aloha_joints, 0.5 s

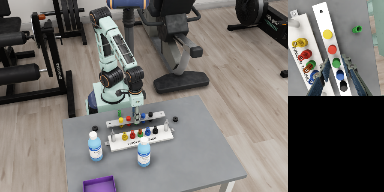R joints -33 -10 -17 129 -3 60 -72, 318 73 954, 0 0 -100, -100 0 0, 36. Torso joints 242. Base. Camera 1325 -162 2034, -72 20 -67, 26 97 1
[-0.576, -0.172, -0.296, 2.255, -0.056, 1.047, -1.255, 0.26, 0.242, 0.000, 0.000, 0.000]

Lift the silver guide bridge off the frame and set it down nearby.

[-0.574, -0.155, -0.300, 2.278, -0.052, 1.006, -1.262, 0.20, 0.242, 0.000, 0.000, 0.000]
